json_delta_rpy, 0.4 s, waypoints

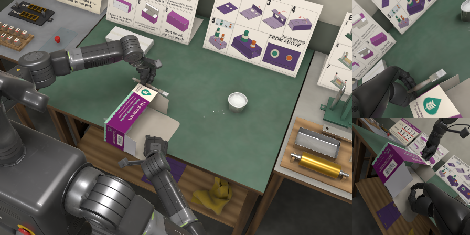R 369 -132 793, 16 15 -98, 89 41 21, 0, tips 32 78 95, 29 110 121, 5 40 64, -10 38 59, -22 37 54. L 605 7 873, -25 3 -97, -96 9 25, 8, tips 14 -34 124, 24 -58 125, 6 -58 125, -10 -42 56, -22 -42 51. Base. Camera -232 -493 1976, 54 24 -81, 42 -91 1

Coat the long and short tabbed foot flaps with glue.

{"right": {"position": {"x": -1.0, "y": -1.5, "z": -3.7}, "rotation": {"roll": -0.7, "pitch": 0.8, "yaw": -0.1}, "thumb": {"thumb_x": 0.4, "thumb_y": 0.1, "thumb_z": 0.7}, "index": {"index_x": -1.1, "index_y": -6.9, "index_z": 2.2}, "middle": {"middle_x": 0.0, "middle_y": 0.0, "middle_z": -0.1}, "ring": {"ring_x": 0.1, "ring_y": 0.4, "ring_z": 0.4}, "little": {"little_x": 0.1, "little_y": 0.0, "little_z": -0.1}}, "left": {"position": {"x": -15.5, "y": 1.8, "z": 2.4}, "rotation": {"roll": 0.0, "pitch": 0.2, "yaw": 0.1}, "grip": 0.00, "thumb": {"thumb_x": 0.6, "thumb_y": -10.9, "thumb_z": -3.5}, "index": {"index_x": -0.9, "index_y": 5.2, "index_z": -1.6}, "middle": {"middle_x": -0.3, "middle_y": 3.8, "middle_z": -1.5}, "ring": {"ring_x": -0.5, "ring_y": 0.5, "ring_z": 0.6}, "little": {"little_x": 0.7, "little_y": 0.8, "little_z": 0.7}}}
